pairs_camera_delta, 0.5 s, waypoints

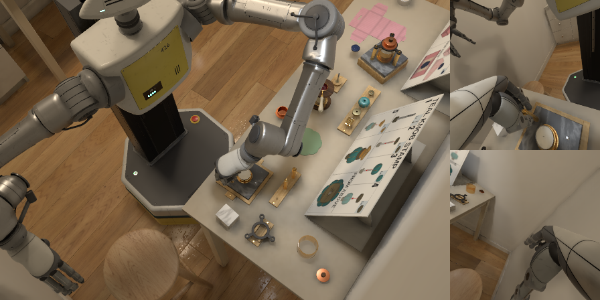R -401 283 1080, 8 44 90, 71 60 -36, 104, tips 9 -10 133, 25 112 135, 7 113 135, -11 113 131. L 18 74 1335, 9 43 90, 96 -29 4, 8, tips 16 -37 134, 26 -63 135, 7 -60 136, -11 -43 71. Base. Camera 1301, -8 -44 -89

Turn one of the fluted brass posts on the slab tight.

R: position x=+0 y=+0 z=+0 rotation rx=+0.0 ry=-0.1 rz=+0.0 | L: position x=-1 y=+0 z=-1 rotation rx=-1.2 ry=-2.4 rz=-3.2 grip=-3 thumb thumb_x=+0 thumb_y=-2 thumb_z=-1 index index_x=+0 index_y=+4 index_z=-1 middle middle_x=+0 middle_y=+3 middle_z=-1 ring ring_x=+0 ring_y=+0 ring_z=-1 | base forward=+0 left=+0 turn_left=+0.0
